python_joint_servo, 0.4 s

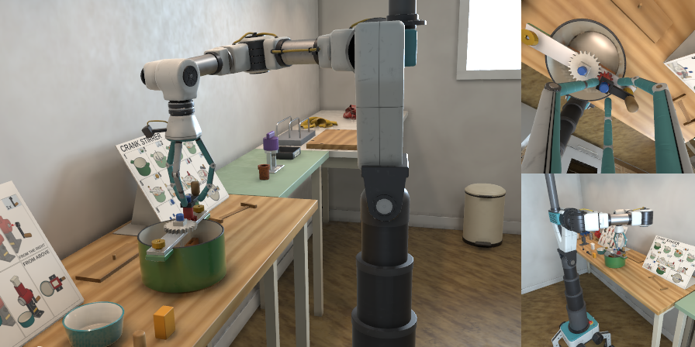R joints 89 34 -95 101 -92 85 -23, 464 -50 173, 0 0 -100, 1 -100 0, 42, tips 0 -27 199, 24 14 199, -24 14 199. Torso joints 465. Base. Camera -14 1135 542, 24 -94 -24, -97 -23 -4
arm.servo_j([1.562, 0.585, -1.656, 1.770, -1.602, 1.486, -0.394])
arm.gripper.move(0.042)
arm.move_thumb(0.000, -0.027, 0.199)
arm.move_index(0.024, 0.014, 0.199)
arm.move_middle(-0.024, 0.014, 0.199)
torso.move(0.465)
base.move(0.000, 0.000, 0.000)

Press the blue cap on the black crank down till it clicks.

arm.servo_j([1.580, 0.586, -1.645, 1.773, -1.583, 1.505, -0.394])
arm.gripper.move(0.080)
arm.move_thumb(0.000, -0.047, 0.199)
arm.move_index(0.040, 0.023, 0.199)
arm.move_middle(-0.040, 0.023, 0.199)
